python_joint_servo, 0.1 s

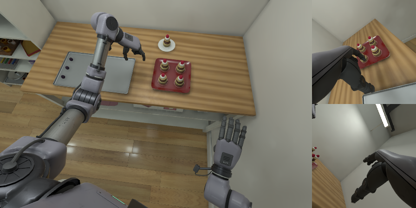R joints -29 20 141 162 12 -162, 416 -173 1003, 90 -3 -43, 42 30 86, 96, tips 15 -12 123, 26 105 124, 5 106 125, -16 106 122, -40 102 103. L joints 39 25 83 56 -101 -49, 591 353 957, 0 0 -100, -52 85 0, 54, tips 15 0 124, 25 -93 125, 5 -43 74, -11 -40 66, -27 -38 59. Torso joints 437. Base. Camera 210 26 1524, 32 17 -93, 46 -89 0
right.servo_j([-0.508, 0.349, 2.460, 2.830, 0.208, -2.827])
right.gripper.move(0.096)
right.move_thumb(0.015, -0.012, 0.123)
right.move_index(0.026, 0.105, 0.124)
right.move_middle(0.005, 0.106, 0.125)
right.move_ring(-0.016, 0.106, 0.122)
right.move_little(-0.040, 0.102, 0.103)
left.servo_j([0.679, 0.436, 1.456, 0.974, -1.763, -0.858])
left.gripper.move(0.054)
left.move_thumb(0.015, 0.000, 0.124)
left.move_index(0.025, -0.093, 0.125)
left.move_middle(0.005, -0.043, 0.074)
left.move_ring(-0.011, -0.040, 0.066)
left.move_little(-0.027, -0.038, 0.059)
torso.move(0.437)
base.move(0.000, 0.000, 0.000)

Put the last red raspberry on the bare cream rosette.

finish()
